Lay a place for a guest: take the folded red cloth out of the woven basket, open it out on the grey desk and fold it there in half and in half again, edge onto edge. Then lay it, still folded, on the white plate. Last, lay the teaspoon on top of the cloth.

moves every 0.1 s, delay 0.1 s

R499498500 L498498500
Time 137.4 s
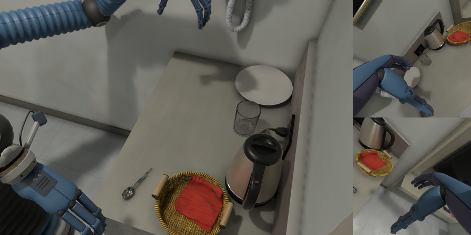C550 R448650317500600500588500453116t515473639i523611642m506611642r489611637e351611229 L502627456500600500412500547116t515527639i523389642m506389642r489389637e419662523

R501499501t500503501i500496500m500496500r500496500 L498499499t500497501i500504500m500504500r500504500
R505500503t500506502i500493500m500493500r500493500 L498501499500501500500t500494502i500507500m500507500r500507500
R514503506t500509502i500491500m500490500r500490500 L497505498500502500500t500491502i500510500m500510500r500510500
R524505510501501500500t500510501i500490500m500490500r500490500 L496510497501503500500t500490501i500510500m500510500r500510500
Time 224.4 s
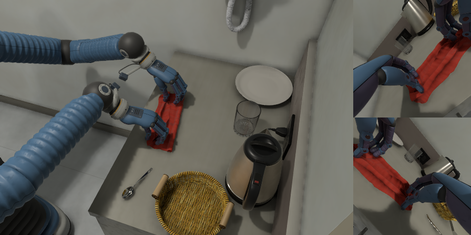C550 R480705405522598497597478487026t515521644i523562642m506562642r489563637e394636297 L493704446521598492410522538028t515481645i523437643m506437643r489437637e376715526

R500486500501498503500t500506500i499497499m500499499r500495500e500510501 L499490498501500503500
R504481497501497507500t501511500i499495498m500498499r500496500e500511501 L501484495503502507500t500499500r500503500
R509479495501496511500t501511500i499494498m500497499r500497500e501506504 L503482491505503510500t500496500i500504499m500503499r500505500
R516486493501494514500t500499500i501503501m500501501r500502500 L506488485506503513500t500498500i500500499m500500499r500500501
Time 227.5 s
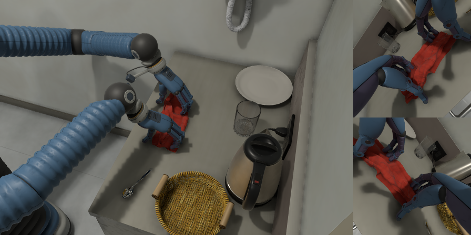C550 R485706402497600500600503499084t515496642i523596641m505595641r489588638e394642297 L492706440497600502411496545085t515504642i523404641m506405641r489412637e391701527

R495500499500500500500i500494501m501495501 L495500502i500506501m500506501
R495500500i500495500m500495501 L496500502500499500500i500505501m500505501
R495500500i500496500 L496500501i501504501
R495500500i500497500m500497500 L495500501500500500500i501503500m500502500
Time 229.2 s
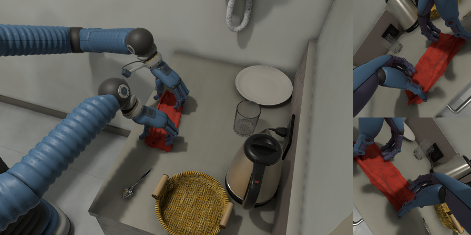C550 R482701403498600500600502499064t515501643i523580642m506580642r489583638e394640296 L490701442498600501411498545065t515500643i523420642m506420642r489418637e390700529

R500492510500502501500t500511501i500490500m500490500r500489500 L503492507501504501500t500489501i500510500m500510500r500510500
R500493511t500511501i500490500m500490500r500489500 L504493508501505501500t500490501i500510500m500510500r500510500
R500494511500502501500t500511501i500490500m500490500r500490500 L504493508500505501500t500490500i500510500m500510500r500510500
R500495511t500511500i500495500m500494500r500490500 L504493508500505500500t500495500i500505500m500505500r500505500
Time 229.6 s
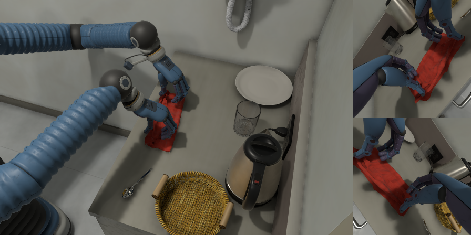C550 R482699407497600500600503496036t515516645i523567642m506567642r489568638e395638300 L492699445497600502414496551037t515486644i523433642m506433642r489432637e391697530

R500495511501502500500t500503500i500494500m500494500r500495500 L504493508501504500500t500495500i500505500m500505500r500505500
R500494512501502500500t500503500i500495500m500496500r500496500 L504493509501504501500t500498500i500501500m500501500
R500495511500502501500t500502500i500498499m500498499 L503494508500505501500t500494500i500503499m500502499
R500495509500502501500t500508500i499497499m500498499 L503494508500504500500t500498500i500501500m500501500
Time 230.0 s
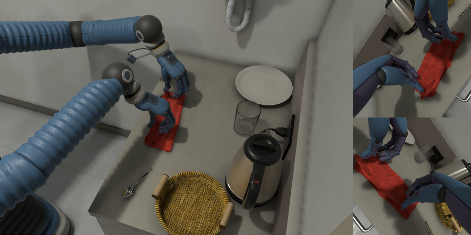C550 R482697412496600501600505494021t515523645i523559642m506559642r489560638e396637305 L494697449496600503418495557025t515479644i523439642m506439642r489438637e392694531

R500496506t500501500i500499500m500499500 L502496505500503500500t500497500i500502500m500502500
R499497503t500501500i500499500m500499500 L500496502t500501500i500500501m500500501
Rt500497499i500501500
Li500499500
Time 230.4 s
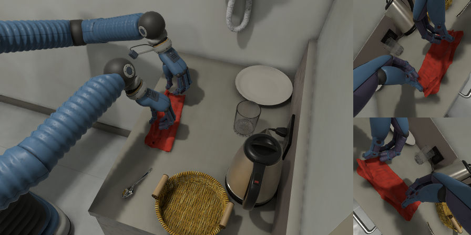C550 R483697414495600501600505492017t515526645i523558642m506558642r489559638e397636308 L495696451496600503420495560022t515477644i523440642m506440642r489438637e392693532

Rt500499500
R500499498
R503500495
R507503491
R512507486
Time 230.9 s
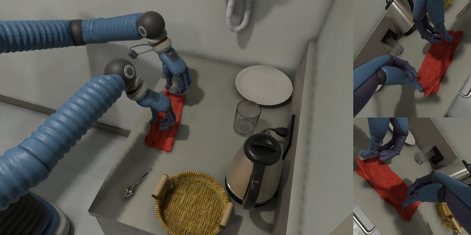C550 R484697414495600501600505492018t515525644i523559642m506558642r489559638e396637308 L495696451496600503420495560023t515478644i523439642m506439643r489438637e392693532

R513510486500500501500
R510513490
R505513494 L499498500
R501510497
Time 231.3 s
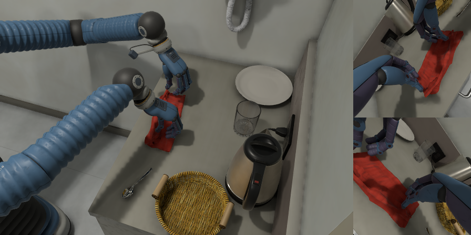C550 R489702409493600501599507492019t515525644i523559642m506558642r489559638e396639308 L495696451496600503420495560023t515478644i523439642m506439643r489438637e392693532

R499506499
R498504500
hold
R499500500
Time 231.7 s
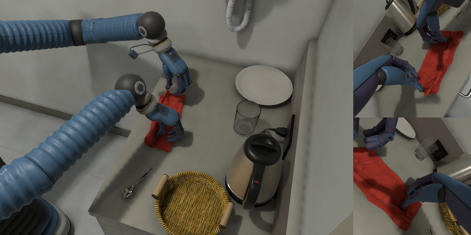C550 R489706408494600501599506492018t515525644i523559642m506558642r489559638e396641307 L495696451496600503420495560023t515478644i523439642m506439643r489438637e392693532

hold
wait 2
R497499499t500495500i500504500m500504500r500504500
R495499500500500499500t500490500i500507501m500508501r500507500
R495499500t500486499i500510500m500510500r500510500
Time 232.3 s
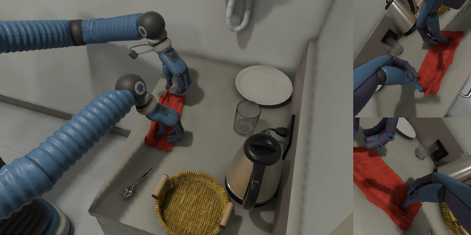C550 R489706408494600501599506492021t515524644i523560642m506559642r489560638e396641308 L495696451496600503420495560023t515478644i523439642m506439643r489438637e392693532

R495499500500500499500t501484499i500511500m500511500r500510500
R495499500t501483498i500514500m500511500r500510500
R495499500500500499500t500482497i500516500m500511500r500510500
R495499500t500491498i500515500m500511500r500509500
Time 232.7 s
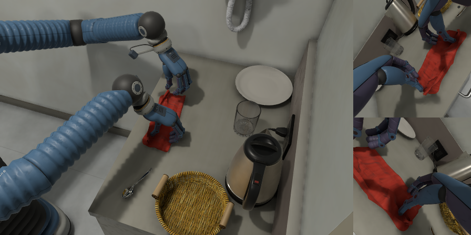C550 R488706408495600501600505492053t515505643i523573642m506573642r489574638e396641306 L495696451496600503420495560023t515478644i523439642m506439643r489438637e392693532

R495499500500500499500t499500500i500511500m500509500r500505500
R495499500t500501500i501504500m500502500r500501500e500511504
R495499500t500504501i500495500m500496500r500496500e499516503
R495499500500500500500t500507502i500490500m500493500r500494500e499516503
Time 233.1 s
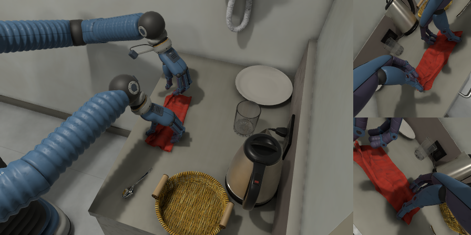C550 R486706408496600501600504492072t515498642i523587642m506584642r489582638e396642305 L495696451496600503420495560023t515478644i523439642m506439643r489438637e392693532

R495499500t500509502i500491500m500494500e500515505
R495499500500500499500t500508502i500493500m500495500r500496500e500511504
R495499500t500504500m500496500r500495500
R495499499t500501500i500497500m500497500r500495500
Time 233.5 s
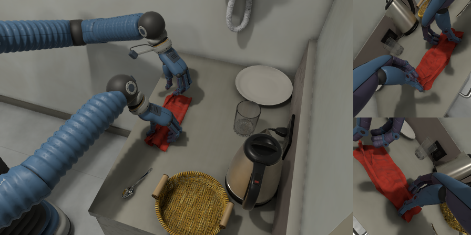C550 R485706409497600501600503492055t515506644i523576641m506576641r489575638e395647304 L495696451496600503420495560023t515478644i523439642m506439643r489438637e392693532

R496499499m500497500r500496500
Ri500498501r500496500
R498499500i500499501
hold
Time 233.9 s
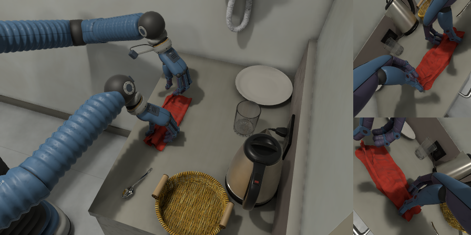C550 R484706409497600501600503492050t515508644i523573642m506572641r489569638e395647303 L495696451496600503420495560023t515478644i523439642m506439643r489438637e392693532

Rt500499499m500499500
hold
Rr500499500
Rm500499501
hold
R500499499t500495501i500505501m500505501r500506501
R501499499t500488500i500514500m500516500r500518501
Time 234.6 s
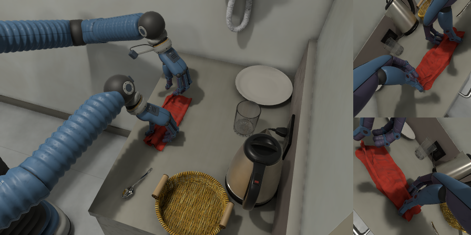C550 R484706409498600501600502492049t515507644i523573642m506570642r489567638e395647303 L495696451496600503420495560023t515478644i523439642m506439643r489438637e392693532

R502499499t500483499i500520500m500520500r501518501
R502499500t500486499i500517500m500518500r500518499
R502499499t500493499i501512500m500513500r500511499
R502499499i501507500m500509500
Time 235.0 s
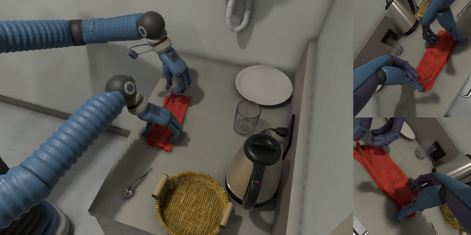C550 R485706409498600501600502492085t515491644i523591642m506590642r490588639e395647304 L495696451496600503420495560023t515478644i523439642m506439643r489438637e392693532

R502499499500500500500
R502499499
R502499499i500500499m499500500
R502499499i500499499m500499500
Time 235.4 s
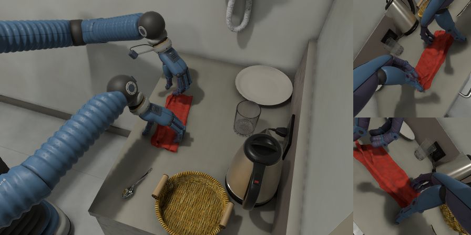C550 R486706408498600500600502492093t515489644i523598642m506598642r489594638e395647304 L495696451496600503420495560023t515478644i523439642m506439643r489438637e392693532

Ri500498500m500498500
Ri500497501m500498501
Rm500498501
Ri500497500m500498501
R499498500t500499501i500499500r500501500
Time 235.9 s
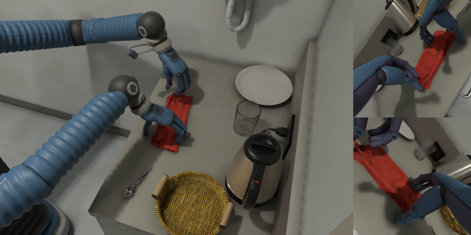C550 R487706408498600500600502492091t515489643i523595642m506595642r489594638e395647305 L495696451496600503420495560023t515478644i523439642m506439643r489438637e392693532

R499493500
R498488499t500501500i500497500m500498500r500499499
R498484498t500506498i500494500m500495500r500495499
R499484496t500509498i500491500m500492500r500492500
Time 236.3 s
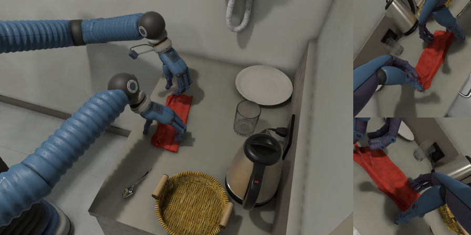C550 R487704408498600500600502492088t515489644i523592642m506593642r489593637e395645305 L495696451496600503420495560023t515478644i523439642m506439643r489438637e392693532

R499487495t500509499i500490500m500490500r500490500
R498491494500499501500i500490500m500490500r500490500
R498493494i500490500m500490500r500490500
R499493493500499501500t500505499i500490500m500490500r500490500
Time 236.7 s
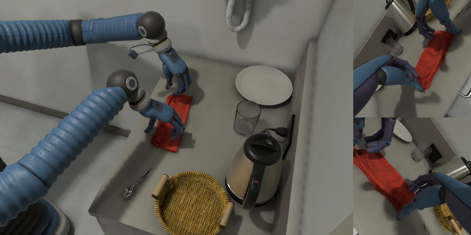C550 R487699406497600500600503493067t515497643i523579642m506581642r490581637e395643303 L495696451496600503420495560023t515478644i523439642m506439643r489438637e392693532

R498492493500499501500t500506501i500490500m500490500r500489500
R498492492500499501500t500508501i500490500m500490500r500489500
R498493493500499501500t500510501i500489500m500490500r500489500
R499494493500499501500t500510501i500495500m500495500r500495500
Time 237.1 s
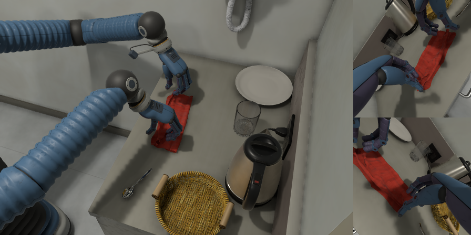C550 R486697403496600500600504494045t515506644i523565642m506567642r490566637e395641300 L495696451496600503420495560023t515478644i523439642m506439643r489438637e392693532

R499495496t500511501i500496500m500495500r500495500
Rt500511500m500496500
Rt500501500i500499500m500499500
Rt500504500i499496499m500497499
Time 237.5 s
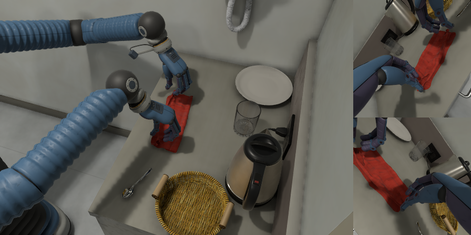C550 R487696402495600500600505495025t515520644i523560642m506560642r490560637e395641299 L495696451496600503420495560023t515478644i523439642m506439643r489438637e392693532

Rt500502500i500499500m500499500 L499498499500499500500t500499500i500501500m500501500r500501500
R498501500500501500500t500505500m500499500 L499501499500497500500
R497504500500502500500t500502500i500500501m500499500 L499505498501495500500
R496509500500504500500t500506500i499497499m500498499 L500510498501491500500
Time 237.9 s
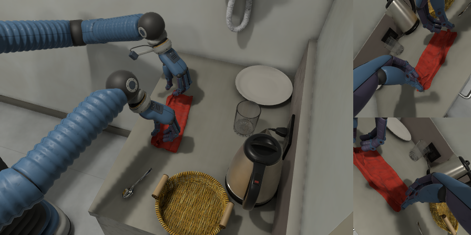C550 R486697402495600500600505494021t515522644i523558642m506559642r490559637e395641299 L495697451496600503418495557021t515477644i523440642m506440643r489439637e392693532

R496511500500505500500t500501500i500500499m501500500 L501512497500490500500
R497511501500504500500i500502500m500501500 L500512498500493500500
R498508500t500499500 L500509499
R498506500 L499507500
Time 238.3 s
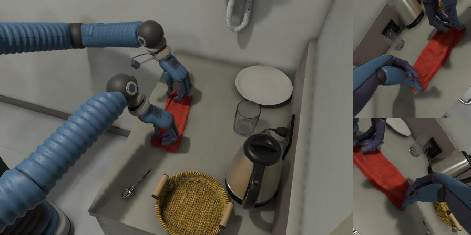C550 R485702402495600500599505488019t515524644i523558642m506559642r490559637e395643300 L495702450495600503412494548021t515477644i523440642m506440643r489439637e391696531

R498505499 L499506500
hold
L499499499
R499498500
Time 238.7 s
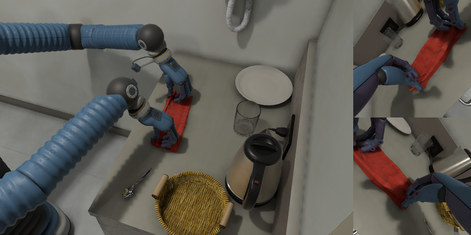C550 R485704402495600500599505488020t515524644i523559642m506559642r490559637e395644300 L495705450495600503412494548021t515477644i523440642m506440643r489439637e390697531

hold
Rt500501500i500499500m500499500r500498500 Lt500498500i500502500m500503500r500502500
Rt500505499i500496500m500496500r500495500 Lt500495500i500505500m500506500r500505500
Ri500495500r500495500 Li500505500r500505500
Rt500505499i500495500m500496500r500495500 Lt500495500i500505500m500506500r500505500
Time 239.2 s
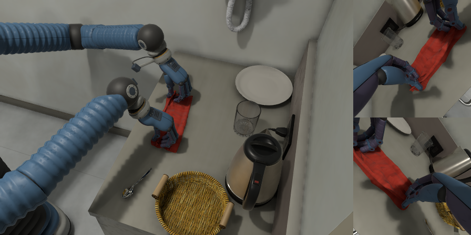C550 R485704402495600500599505488013t515528644i523556642m506556642r490556637e395644300 L495705450495600503412494548014t515474644i523444642m506445643r489443637e390697531

Rt500505499i500495500m500496500r500495500 Lt500496500i500505500m500506500r500505500
Rt500505499i500495500m500496500r500495500 Lt500496500i500505500m500506500r500505500
Rt500505499i500495500m500496500r500495500 Lt500497499i500505500m500506499r500505500
Rt500505499i500495500m500496500r500495500 Lt500497499i500505500m500506499r500505500
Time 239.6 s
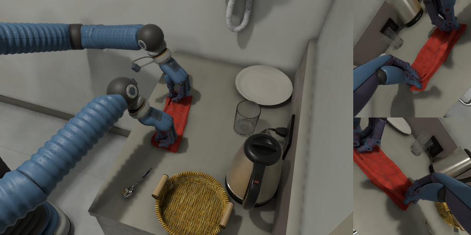C550 R485704402495600500599505488000t515536643i523550642m506551642r490549637e395644300 L495705450495600503412494548002t515469644i523450642m506452643r489449637e390697531

Rt500505499i500494499m500495500r500495500 Lt500496500i500505500m500506500r500505500
Rt499500500i500492499m500495500r500495500 Lt500495500i500506500r500505500
Ri499497499m500494500 Lr500505500
Rm500494499 Lt500495500i499503498m500502498
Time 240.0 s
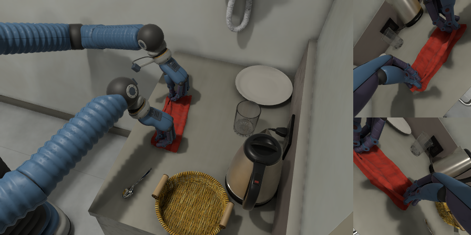C550 R485704402495600500599505488000t515535643i525547644m506548643r490543638e395644300 L495705450495600503412494548000t515468644i524455644m506456644r489456638e390697531

Rt500502500i498495498m500499499 Lt500491499i498504496m500504497
Rt500507500i499492498m500498498 Lt500487499i498506496m500505497
Rt501511499i498491496m500497497
Rt501513499i497491496
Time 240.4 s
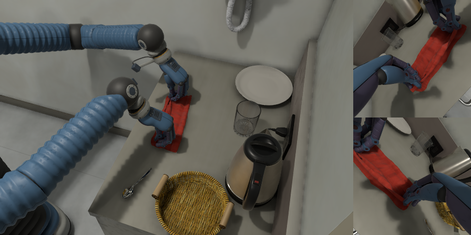C550 R485704402495600500599505488000t515534644i524546644m506547643r490542638e395644300 L495705450495600503412494548000t515468644i523455642m507456643r489458638e390697531

Rm500496498
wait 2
R498496500 L499496500
R497491500 L499493500
R496486500 L499489499
R495481501 L499484499
